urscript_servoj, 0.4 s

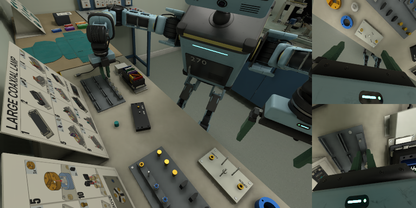R joints 141 73 -105 108 -84 91 -32, 470 -415 887, 0 -1 -100, -92 39 0, 16. L joints 144 32 -92 64 102 -107 33, 617 273 1049, 0 0 -100, 0 -100 0, 110. Torso joints 323. Base. Camera 912 133 1349, -63 -34 -70, -52 85 6
servoj([2.4634, 1.2731, -1.8365, 1.8832, -1.4746, 1.5889, -0.5669]) # right
rq_move(219) # right
servoj([2.5172, 0.5660, -1.6075, 1.1086, 1.7817, -1.8602, 0.5685]) # left
rq_move(0) # left
set_torso([0.323])
set_base([0.000, 0.000, 0.0000])

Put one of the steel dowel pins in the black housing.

servoj([2.4610, 1.2715, -1.8351, 1.8801, -1.4745, 1.5893, -0.5610]) # right
rq_move(255) # right
set_base([0.000, 0.000, -0.0001])
